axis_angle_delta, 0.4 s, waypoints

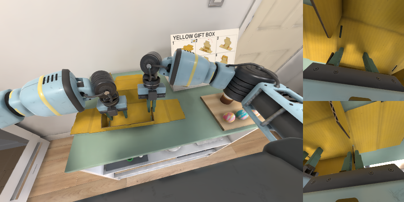R 484 -74 57, -28 7 -96, -8 -100 -5, 10. L 503 85 15, 2 0 -100, -3 -100 0, 59. Base. Head -12 50. Camera 206 -17 453, 63 -13 -77, -21 -98 0

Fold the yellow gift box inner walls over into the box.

right position: -3.3 0.2 2.2; rotation: -0.08 -1.00 -0.04 10.2; gripper: 4.0
left position: -0.1 0.1 -1.4; rotation: 0.11 0.79 -0.61 0.5; gripper: 5.9
base: 0.0 0.0 0.0
head: -0.2 -0.1
